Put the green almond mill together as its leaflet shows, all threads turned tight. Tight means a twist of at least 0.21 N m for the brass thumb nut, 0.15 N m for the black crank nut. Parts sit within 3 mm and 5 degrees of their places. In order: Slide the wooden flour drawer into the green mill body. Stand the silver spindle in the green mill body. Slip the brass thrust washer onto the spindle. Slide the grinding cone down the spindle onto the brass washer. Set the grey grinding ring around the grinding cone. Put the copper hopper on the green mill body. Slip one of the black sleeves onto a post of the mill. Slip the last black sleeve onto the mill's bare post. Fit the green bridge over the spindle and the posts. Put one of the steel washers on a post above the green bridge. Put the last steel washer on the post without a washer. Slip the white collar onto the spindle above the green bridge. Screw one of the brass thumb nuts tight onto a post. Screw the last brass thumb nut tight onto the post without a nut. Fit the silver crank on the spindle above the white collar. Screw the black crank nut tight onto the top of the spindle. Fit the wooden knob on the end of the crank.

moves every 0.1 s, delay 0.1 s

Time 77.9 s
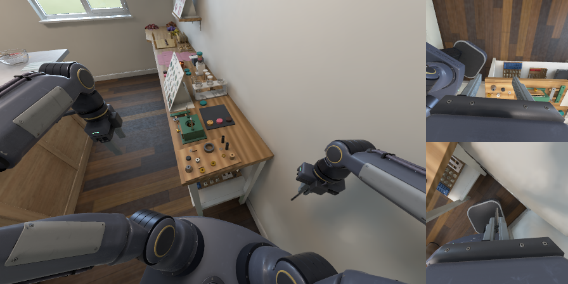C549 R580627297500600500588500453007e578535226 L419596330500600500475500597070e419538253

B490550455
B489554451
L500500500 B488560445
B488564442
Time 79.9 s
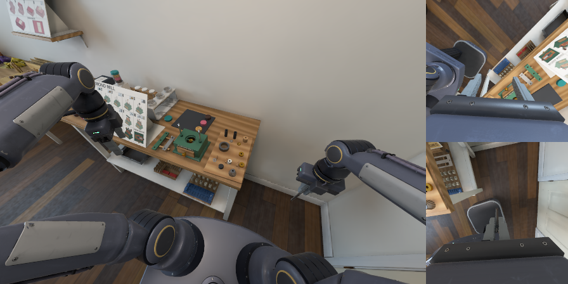C549 R580627297500600500588500453007e581535227 L419596330501600500475500597070e422538253

B493535468
B493529474
B495523479
B496516485
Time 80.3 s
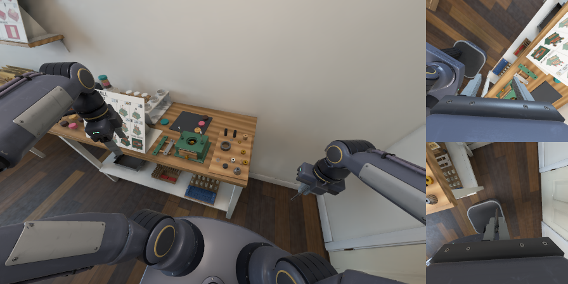C549 R580627297500600500588500453007e580535226 L419596330500600500475500597070e421538253

B498509492
B499504497
B501505500
B502511501
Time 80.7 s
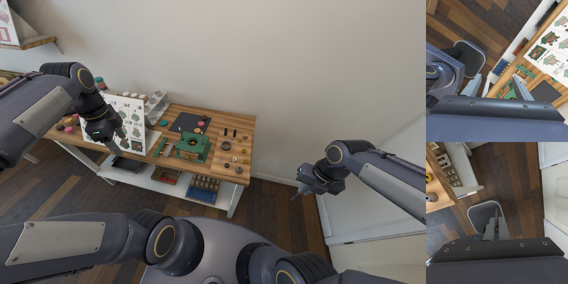C549 R580627297500600500588500453007e581535227 L419596330500600500475500597070e422538252

B502519500
B503526500
B504533500
B505539500
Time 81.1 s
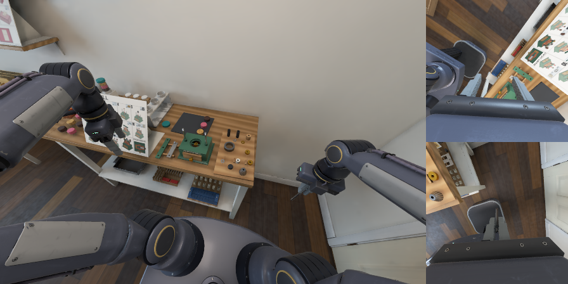C549 R580627297500600500588500453007e579535227 L419596330500600500475500597070e419538253

B505544500
B506550500
B507554500
B507560500
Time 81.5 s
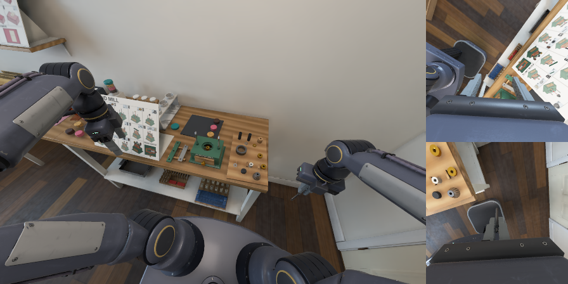C549 R580627297500600500588500453007e580535227 L419596330500600500475500597070e421538252

R498499500 B507562501
B508567501
B509569500
B509574500
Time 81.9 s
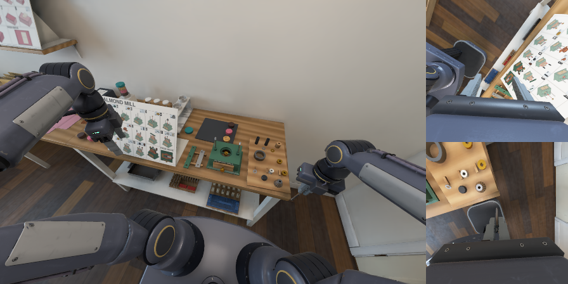C549 R580627297500600500588500453007e581535226 L419596330500600500475500597070e421538252

B509573500
B509576500
B509574500
B509576501
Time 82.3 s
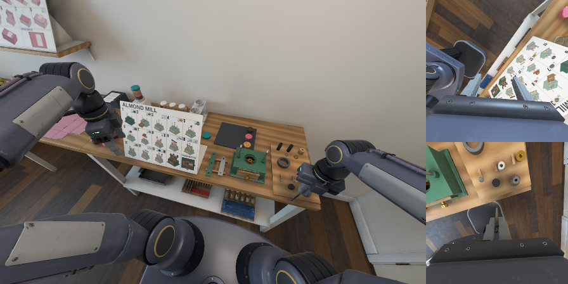C549 R580627297500600500588500453007e581535226 L419596330500600500475500597070e422538252

B509574501
B509573500
B509572500
B508569500
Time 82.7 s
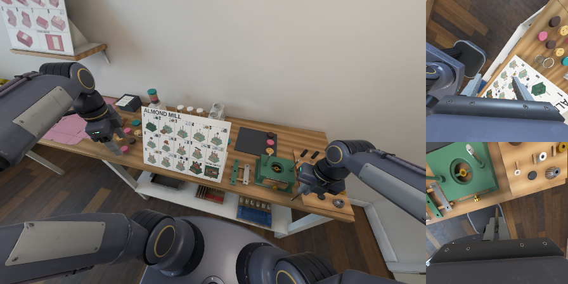C549 R580627297500600500588500453007e580535226 L419596330500600500475500597070e421538252

B508564500
B508560500
B507557500
B506552500
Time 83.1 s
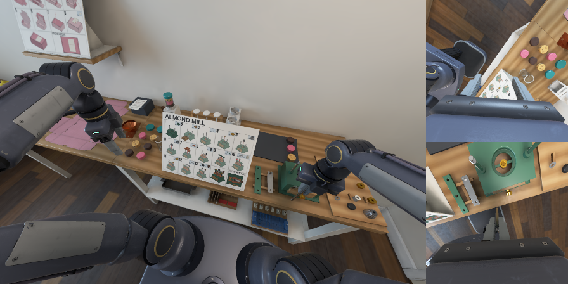C549 R580627297500600500588500453007e581535226 L419596330500600500475500597070e421538252

B506548500
B505541501
B504536501
B503529500
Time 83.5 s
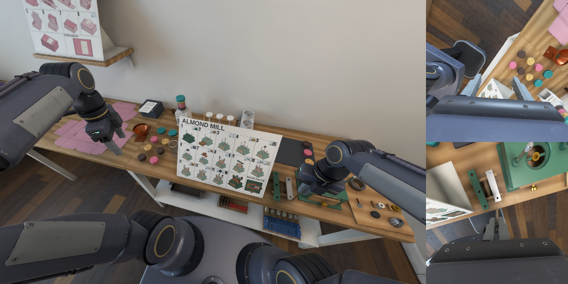C549 R580627297500600500588500453007e581535226 L419596330500600500475500597070e422538252

B503523500
B502515500
B501508500
hold
